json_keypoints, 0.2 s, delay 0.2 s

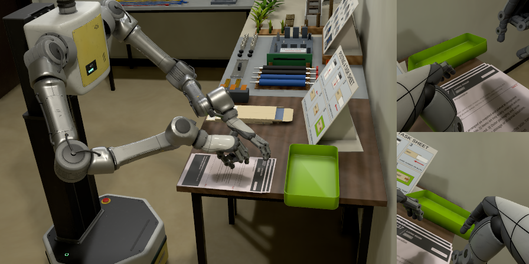R 723 -220 110, 37 21 -90, 92 5 39, 21, tips 14 23 134, 16 74 136, 7 47 80, -11 43 72. L 697 -85 36, -6 -34 -94, -99 12 1, 104, tips 6 39 115, 25 -143 112, 7 -143 112, -11 -143 108. Base. Camera 1047 -1528 1000, -29 82 -49, 95 29 -7
{"right": {"points": [678.6, -245.2, 218.8, 704.2, -221.3, 102.2, 742.0, -219.1, 118.2], "thumb": [14.1, 23.3, 134.0], "index": [16.4, 74.5, 135.8], "middle": [6.6, 46.6, 80.3], "ring": [-11.1, 43.4, 71.6]}, "left": {"points": [703.2, -44.8, 148.6, 635.2, -77.9, 36.7, 758.0, -93.0, 35.0], "thumb": [5.7, 39.2, 114.8], "index": [24.7, -142.5, 111.7], "middle": [6.6, -142.8, 112.0], "ring": [-11.4, -143.2, 108.4]}, "base": [0.0, 0.0, 0.000]}

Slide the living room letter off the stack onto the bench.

{"right": {"points": [756.2, -210.7, 198.1, 789.4, -188.7, 83.4, 822.5, -187.6, 99.1], "thumb": [14.8, 27.2, 134.5], "index": [16.6, 71.6, 135.4], "middle": [6.6, 47.6, 80.3], "ring": [-10.1, 43.4, 71.6]}, "left": {"points": [703.3, -44.6, 148.3, 635.4, -77.8, 36.4, 758.2, -92.8, 34.8], "thumb": [5.7, 38.5, 115.1], "index": [24.7, -142.6, 111.6], "middle": [6.5, -142.8, 112.3], "ring": [-11.4, -143.3, 108.3]}, "base": [-0.2, 0.1, 0.000]}
